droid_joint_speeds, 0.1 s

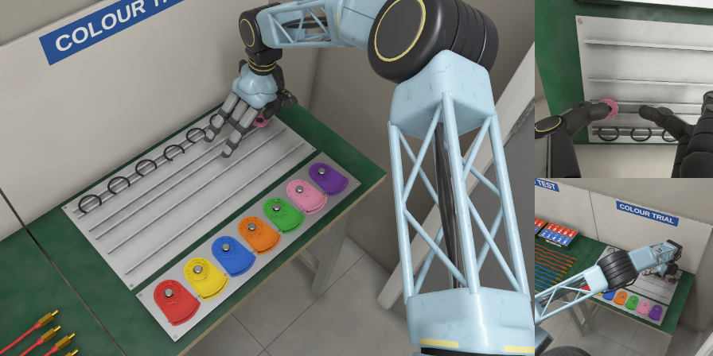R joints 39 70 30 67 -35 53 -103, 831 -326 34, -1 3 -100, -14 99 3, 45, tips 0 -35 158, 30 124 157, 0 33 160, -30 125 157. Torso joints 599. Camera 186 172 951, 44 -38 -81, -58 -81 6

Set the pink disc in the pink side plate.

[-0.05, 0.24, 0.01, -0.45, 0.02, 0.17, -0.18, 0.71, 0.000, 0.000, 0.000, 0.000, 0.000, 0.000, 0.000, 0.000, 0.000, 0.000, 0.000, 0.000, 0.001]
